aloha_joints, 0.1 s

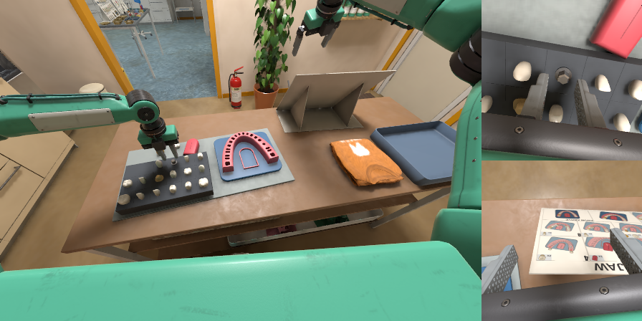R joints 116 31 -108 58 -82 77 11, 821 -308 341, 42 -4 -91, 23 -96 15, 110. L joints 105 49 -113 113 95 -75 71, 535 236 89, 0 -1 -100, 18 -98 1, 32. Torso joints 524. Base. Camera 131 -5 549, 62 -4 -78, -6 -100 0
[1.829, 0.862, -1.964, 1.968, 1.650, -1.318, 1.245, 0.29, 2.023, 0.540, -1.882, 1.019, -1.438, 1.335, 0.194, 1.00, 0.524, 0.000, 0.000, 0.000]

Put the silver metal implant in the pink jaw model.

[1.826, 0.862, -1.965, 1.969, 1.646, -1.315, 1.248, 0.29, 2.023, 0.541, -1.882, 1.022, -1.438, 1.336, 0.196, 1.00, 0.524, 0.000, 0.000, 0.000]
